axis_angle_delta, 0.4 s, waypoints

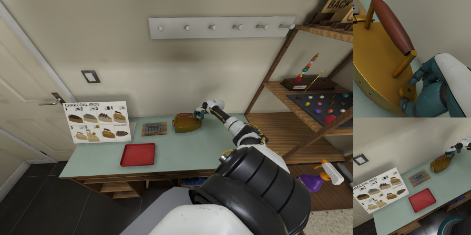R 420 -601 90, 0 10 -100, 100 -9 -1, 16, tips 17 25 124, 15 68 125, 7 45 63, -10 43 56, -22 42 51. Base. Camera 51 -61 761, 53 -46 -72, -66 -75 0

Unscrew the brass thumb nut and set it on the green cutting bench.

position: 0.0 0.3 0.1; rotation: 0.07 -0.04 -1.00 31.1; gripper: 1.8; thumb: -0.1 -0.2 0.0; index: 0.0 0.0 0.0; middle: 0.0 -0.1 0.9; ring: 0.0 -0.3 0.5; little: 0.1 -0.4 0.5
base: 0.0 0.0 0.0
